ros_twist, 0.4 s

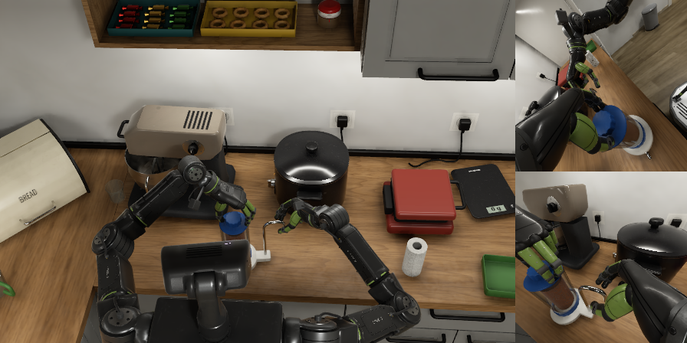R 520 -111 173, -8 64 -76, 99 13 0, 33, tips 15 22 124, 23 71 126, 6 71 126, -10 40 66, -21 39 60. L 502 24 207, 0 0 -100, 1 100 0, 59, tips 15 -10 124, 24 -83 126, 7 -84 125, -10 -40 66, -21 -39 60. Camera -603 -194 1637, 67 9 -74, 8 -100 -4

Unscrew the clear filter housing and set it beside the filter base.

right_twist: {linear: {x: 0.001, y: 0.000, z: -0.001}, angular: {x: 0.00, y: 0.00, z: 0.00}}
right_gripper: {position: 0.013}
right_thumb: {thumb_x: 0.000, thumb_y: 0.028, thumb_z: 0.000}
right_index: {index_x: 0.000, index_y: -0.025, index_z: -0.002}
right_middle: {middle_x: 0.000, middle_y: -0.027, middle_z: -0.001}
right_ring: {ring_x: 0.000, ring_y: 0.000, ring_z: 0.000}
right_little: {little_x: 0.000, little_y: 0.000, little_z: 0.000}
left_twist: {linear: {x: 0.002, y: -0.001, z: 0.020}, angular: {x: 0.00, y: 0.00, z: 0.00}}
left_gripper: {position: 0.033}
left_thumb: {thumb_x: -0.001, thumb_y: -0.028, thumb_z: 0.000}
left_index: {index_x: 0.000, index_y: 0.031, index_z: 0.000}
left_middle: {middle_x: -0.001, middle_y: 0.034, middle_z: 0.001}
left_ring: {ring_x: 0.000, ring_y: 0.000, ring_z: 0.000}
left_little: {little_x: 0.000, little_y: 0.000, little_z: 0.000}
